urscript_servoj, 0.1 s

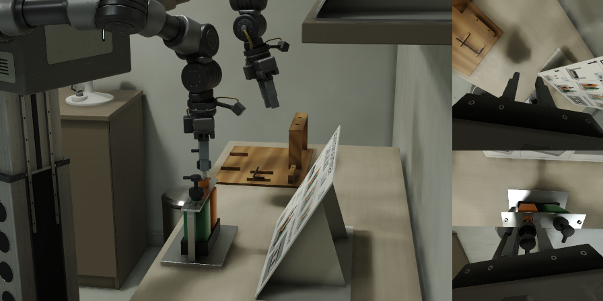R joints 98 -12 -116 86 -63 9 -33, 464 60 198, 1 -1 -100, 66 -75 1, 32. L joints 112 54 -119 132 -73 -14 40, 456 360 282, 28 7 -96, 80 -58 19, 34. Torso joints 859. Camera 1508 -1240 733, -58 76 -29, 80 60 -1
servoj([1.7121, -0.2165, -2.0257, 1.4986, -1.1021, 0.1627, -0.5700]) # right
rq_move(181) # right
servoj([1.9605, 0.9415, -2.0749, 2.2960, -1.2812, -0.2432, 0.6991]) # left
rq_move(177) # left
set_torso([0.859])

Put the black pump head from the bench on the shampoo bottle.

servoj([1.7058, -0.2185, -2.0300, 1.4930, -1.0993, 0.1590, -0.5727]) # right
rq_move(255) # right
servoj([1.9605, 0.9410, -2.0748, 2.2951, -1.2813, -0.2422, 0.6987]) # left
